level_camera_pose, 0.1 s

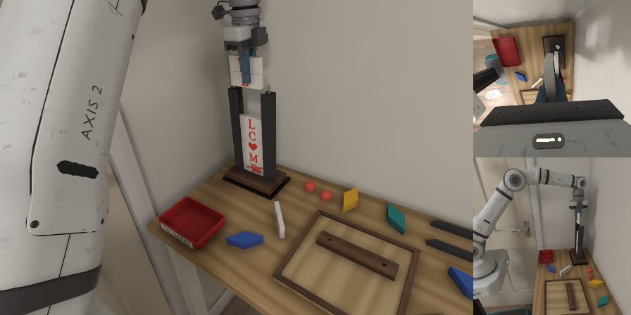R 15 190 663, 0 100 0, 62 0 79, 11. Base. Camera 526, -5 54 84, 100 8 0
R504547416500600500562500579011 B500500500

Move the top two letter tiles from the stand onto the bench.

R497551409500600500562500579000
